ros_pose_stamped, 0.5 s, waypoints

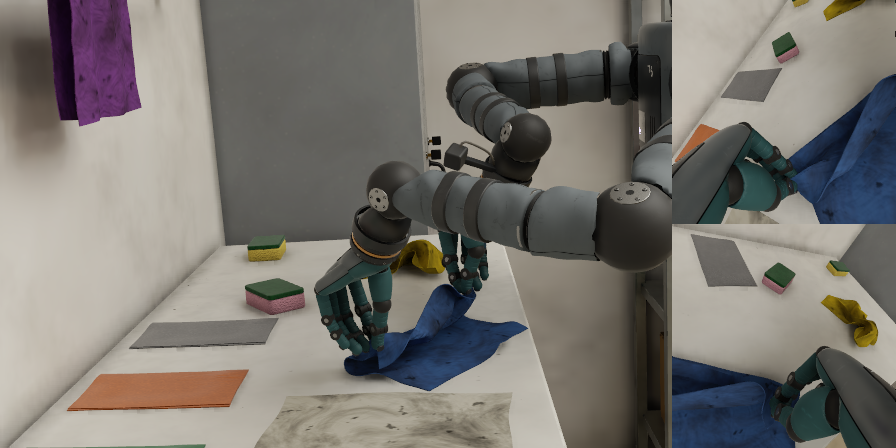R 368 5 70, 6 18 -98, 64 -76 -10, 0, tips 16 40 123, 21 46 124, 8 50 125, -13 47 122, -27 49 109. L 481 162 51, -11 -5 -99, -73 68 4, 0, tips 15 -40 125, 22 -52 126, 5 -51 125, -13 -47 122, -27 -49 110. Camera 379 1201 401, 13 -97 -19, -99 -11 -8
right_pose: {position: {x: 0.3683, y: 0.0054, z: 0.0701}, orientation: {x: -0.937, y: -0.336, z: -0.059, w: 0.074}}
right_gripper: {position: 0.0000}
right_thumb: {thumb_x: 0.0156, thumb_y: 0.0395, thumb_z: 0.1232}
right_index: {index_x: 0.0212, index_y: 0.0459, index_z: 0.1241}
right_middle: {middle_x: 0.0081, middle_y: 0.0497, middle_z: 0.1249}
right_ring: {ring_x: -0.0129, ring_y: 0.0473, ring_z: 0.1219}
right_little: {little_x: -0.0271, little_y: 0.0491, little_z: 0.1087}
left_pose: {position: {x: 0.4814, y: 0.1620, z: 0.0506}, orientation: {x: 0.401, y: -0.914, z: 0.003, w: 0.060}}
left_gripper: {position: 0.0000}
left_thumb: {thumb_x: 0.0154, thumb_y: -0.0402, thumb_z: 0.1249}
left_index: {index_x: 0.0218, index_y: -0.0521, index_z: 0.1262}
left_middle: {middle_x: 0.0051, middle_y: -0.0510, middle_z: 0.1254}
left_ring: {ring_x: -0.0129, ring_y: -0.0466, ring_z: 0.1217}
left_little: {little_x: -0.0272, little_y: -0.0492, little_z: 0.1096}

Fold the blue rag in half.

right_pose: {position: {x: 0.4049, y: -0.0255, z: 0.1011}, orientation: {x: -0.903, y: -0.413, z: -0.034, w: 0.114}}
right_thumb: {thumb_x: 0.0212, thumb_y: 0.0780, thumb_z: 0.1000}
right_index: {index_x: 0.0177, index_y: 0.0242, index_z: 0.1113}
right_middle: {middle_x: 0.0045, middle_y: 0.0383, middle_z: 0.1186}
right_ring: {ring_x: -0.0129, ring_y: 0.0472, ring_z: 0.1219}
right_little: {little_x: -0.0270, little_y: 0.0490, little_z: 0.1087}
left_pose: {position: {x: 0.5101, y: 0.1384, z: 0.0991}, orientation: {x: 0.441, y: -0.893, z: -0.018, w: 0.088}}
left_thumb: {thumb_x: 0.0214, thumb_y: -0.0848, thumb_z: 0.0974}
left_index: {index_x: 0.0178, index_y: -0.0253, index_z: 0.1121}
left_middle: {middle_x: 0.0048, middle_y: -0.0370, middle_z: 0.1184}
left_ring: {ring_x: -0.0128, ring_y: -0.0473, ring_z: 0.1216}
left_little: {little_x: -0.0271, little_y: -0.0492, little_z: 0.1096}
